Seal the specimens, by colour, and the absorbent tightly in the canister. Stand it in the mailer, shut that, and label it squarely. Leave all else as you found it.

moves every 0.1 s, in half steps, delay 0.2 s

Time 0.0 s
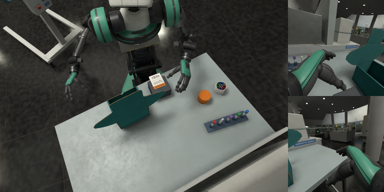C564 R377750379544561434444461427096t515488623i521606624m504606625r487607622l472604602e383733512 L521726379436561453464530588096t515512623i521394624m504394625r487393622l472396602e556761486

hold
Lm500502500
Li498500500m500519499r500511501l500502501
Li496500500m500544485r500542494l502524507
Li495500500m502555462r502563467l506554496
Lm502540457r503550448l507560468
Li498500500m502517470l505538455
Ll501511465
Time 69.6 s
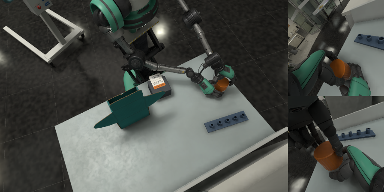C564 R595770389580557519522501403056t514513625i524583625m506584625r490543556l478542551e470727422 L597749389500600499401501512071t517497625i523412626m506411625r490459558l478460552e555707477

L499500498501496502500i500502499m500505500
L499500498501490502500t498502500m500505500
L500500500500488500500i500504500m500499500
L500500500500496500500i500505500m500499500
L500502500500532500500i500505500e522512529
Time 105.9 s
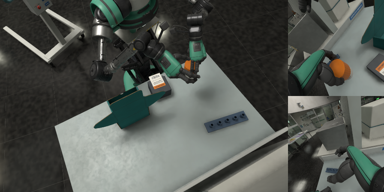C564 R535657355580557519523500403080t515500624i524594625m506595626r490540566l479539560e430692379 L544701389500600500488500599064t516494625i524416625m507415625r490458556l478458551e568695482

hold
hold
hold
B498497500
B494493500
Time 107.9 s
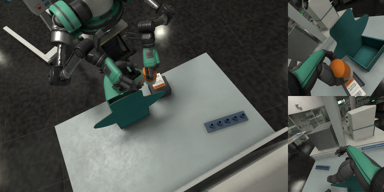C564 R478656348580557518522500402080t515500624i524594625m506595626r490540566l479539560e378690373 L487701383500600500488500599064t516494625i524416625m507415625r490458556l478458551e514695476

B478472500
B482476500
B486481500
B490486500
B493492500
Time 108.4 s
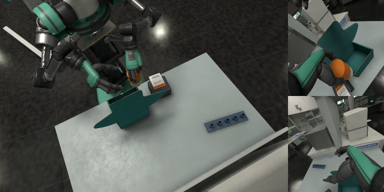C564 R458656346580557518522500402080t515500624i524594625m506595626r490540566l479539560e358690371 L467701381500600500488500599064t516494625i524416625m507415625r490458556l478458551e494695474

hold
hold
hold
hold
hold
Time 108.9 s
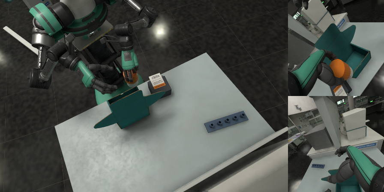C564 R455656346580557518522500402080t515500624i524594625m506595626r490540566l479539560e353690371 L464701381500600500488500599064t516494625i524416625m507415625r490458556l478458551e489695474

hold
hold
hold
hold
hold
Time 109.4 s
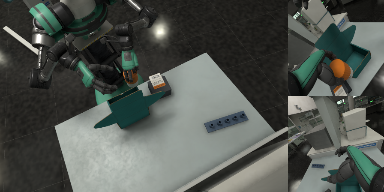C564 R455656346580557518522500402080t515500624i524594625m506595626r490540566l479539560e353690371 L464701381500600500488500599064t516494625i524416625m507415625r490458556l478458551e489695474

Lt500474497m499514498r500499499
R497502499t500502500i500497500m500499499 L497500499
R481530481491488490500t500508500i500491500m500493499 L484516463500494500500
R458568457479474480500t500513500i500486500m500488500 L467536418500488500500
R440594440472466471500t500512500i500494500m500488500 L452550387500486500500
R434598435471464470500t500504500i500494500m500495500 L448552382499486498500e434468427
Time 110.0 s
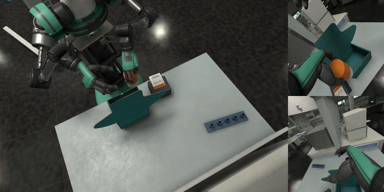C564 R455658345581556519525497403074t515502624i524590625m506592625r490540566l479539560e350692372 L464702379500600500487500599064t515495624i524416625m506415625r490457555l478458551e488695472

R439592438472466471500t500503500m500496500e447560551 L467534420499490498500e456464451
R447586442472468473500t500504500i500496500l500501499e496568546 L489512468497494499500e483480480
R453584446472468473500t500501500i500499500e536572539
R451590447470466474500t500505500i500497500m500497500e565562525
R458572457475472477500t500499500i500501500m500499500e564536510 L503498501
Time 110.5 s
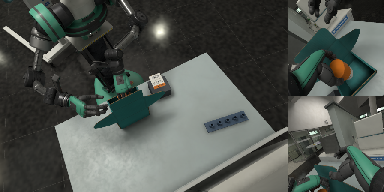C564 R439681329585542532547466419051t515514624i524579625m506580625r490540566l479539560e332709384 L454712356500600501478499597064t515495624i524416625m506415625r490457555l478458551e475689458

R478536478485484486500t500499500i500501500l500500501e536512501
R494508496t500498500e510500499
hold
hold
hold
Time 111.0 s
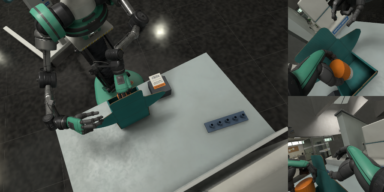C564 R431695321584534542554446435049t515514624i524579625m506579625r490540566l478539560e342718387 L455713356500600500477500597064t515495624i524416625m506415625r490457555l478458551e476689458

hold
hold
R501498502
hold
hold
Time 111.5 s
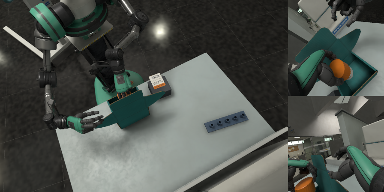C564 R432695321584534542554446435050t515514624i524579625m506579625r490540566l478539560e342717387 L455712357500600500477500597064t515495624i524416625m506415625r490457555l478458551e476689458

hold
R500500500 Lt502473498i498513499
R503500503 L500504500500508500500t503466495i498517498m500518496e505496503
R515502512 L498520501500528500500t503462494i498519498m500519496e518494511
R525506519 L499540503500544500500e521504518
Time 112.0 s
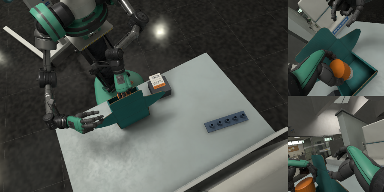C564 R432694321584534541554446435050t515514624i524579625m506579625r490540566l478539560e342717387 L455712357500600500477500597064t515495624i524416625m506415625r490457555l478458551e476689458

R530508522 L499560504500536500500m500519496
R525504519 L499574503501520502500
R515504512 L497586503501508502500
L498588501
L500588500
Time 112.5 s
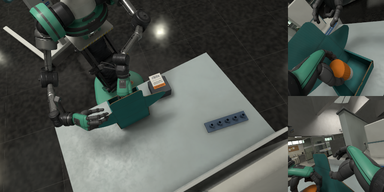C564 R437696325584535542554446435050t515514624i524579625m506579625r490540566l478539560e344719388 L455724357500600500503500600064t516495625i523417626m506415625r490457555l478458551e478693461

L500580500
L501562502
L499540503
L499526503
L498516501
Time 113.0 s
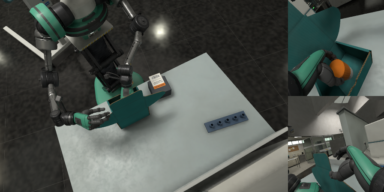C564 R438696326584534542554446435050t515514624i524579625m506579625r490540566l478539560e344720389 L455746357500600500504500600064t516495625i523417626m506415625r490457555l478458551e475702464

L500508500
hold
Lt502461493
hold
hold
